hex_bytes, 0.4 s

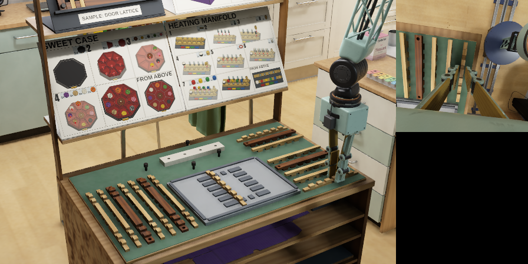R 425 909 1512, 0 100 0, 49 0 -87, 22. Base. Camera 950, 0 45 89, 100 0 0

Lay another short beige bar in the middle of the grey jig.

8008007FA800800800FFF800800800
